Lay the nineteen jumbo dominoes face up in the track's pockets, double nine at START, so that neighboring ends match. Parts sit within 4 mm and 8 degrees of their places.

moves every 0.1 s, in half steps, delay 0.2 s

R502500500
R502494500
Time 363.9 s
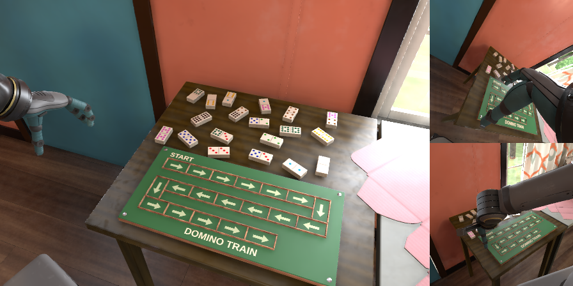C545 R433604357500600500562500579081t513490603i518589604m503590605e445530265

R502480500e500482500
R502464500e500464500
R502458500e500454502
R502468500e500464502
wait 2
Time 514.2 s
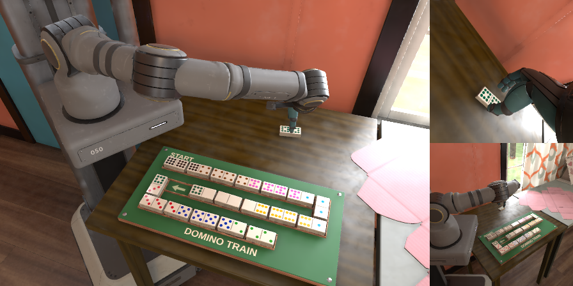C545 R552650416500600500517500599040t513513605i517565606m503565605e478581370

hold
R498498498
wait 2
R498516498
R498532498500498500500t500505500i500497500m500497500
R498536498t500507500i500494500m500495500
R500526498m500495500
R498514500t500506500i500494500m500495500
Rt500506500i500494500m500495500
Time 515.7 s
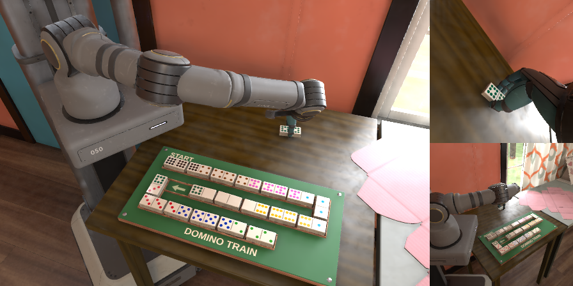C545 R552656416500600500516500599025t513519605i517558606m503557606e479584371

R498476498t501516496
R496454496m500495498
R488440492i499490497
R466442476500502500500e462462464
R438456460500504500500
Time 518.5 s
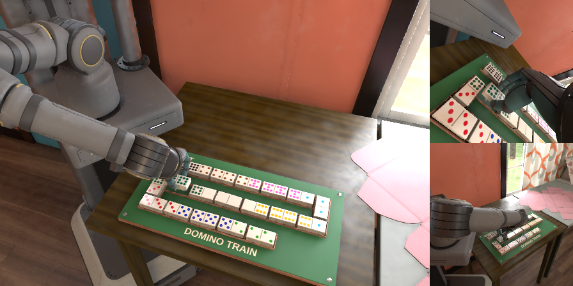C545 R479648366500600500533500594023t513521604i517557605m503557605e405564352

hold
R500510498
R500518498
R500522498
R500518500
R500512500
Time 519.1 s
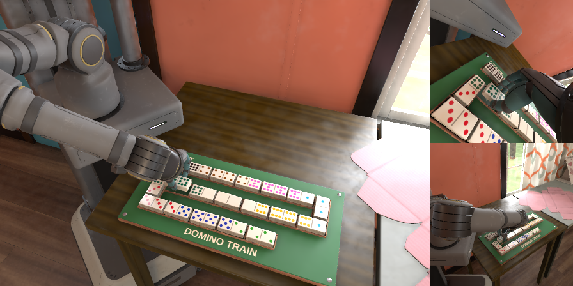C545 R479649366500600500533500594023t513521604i517557605m503557605e406565352

R500508500
hold
hold
hold
R500500500t501511498i500492498m500496499
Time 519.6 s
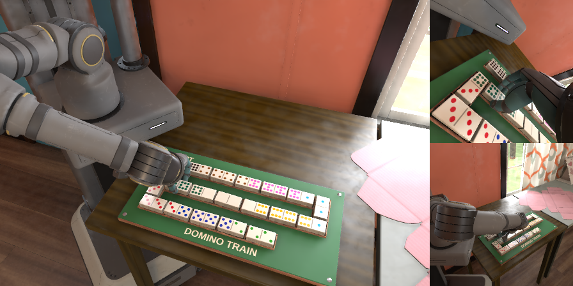C545 R479652366500600500533500594023t513521604i517557605m503557605e407566351

R500502500t500504499i500497499m500499499
Rt500499500i500501500m500501500
R500498500t500499500i500502500m500502500
R500492500t500499500i500502500m500502500
R500482500t500498500i500502500m500503500
R498466500t500495500i500506500m500505500
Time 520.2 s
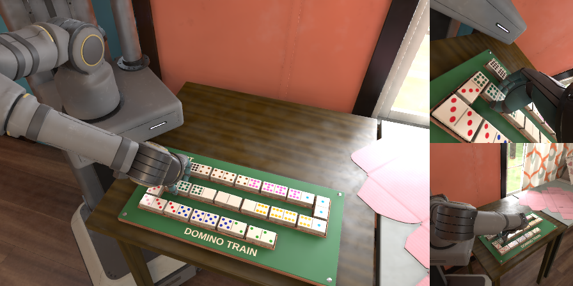C545 R479653366500600500533500594026t512519605i517558606m503559605e407567351

R498448500t500498500i500502500m500502500
R498432500t500494500i500506500m500506500e478472520
R500420500t500490500i500510500m500510500
R498414502t500484500i500515500m500515500
R498412502t500486500i500513500m500513500
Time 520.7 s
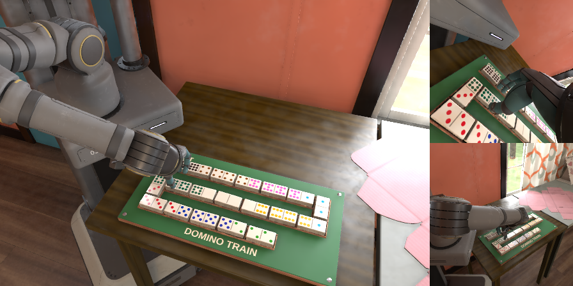C545 R479644366500600500533500594034t512516605i517563606m503563605e405562353

R498418502
R498430502
R498450502
R500470500
hold
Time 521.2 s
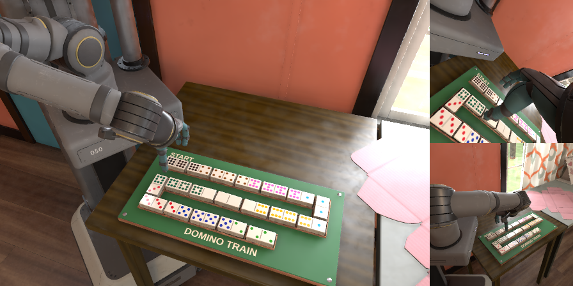C545 R479626367500600500533500594067t512500605i517579606m503579605e401555359

hold
hold
hold
hold
hold
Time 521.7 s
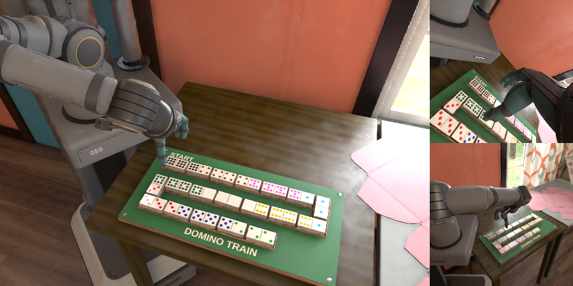C545 R479622367500600500533500594067t512499605i517579606m503579605e400554360

hold
hold
hold
hold
hold
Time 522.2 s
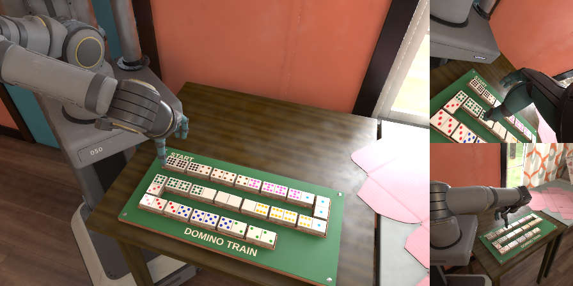C545 R479622367500600500533500594067t512499605i517579606m503579605e400554360

done
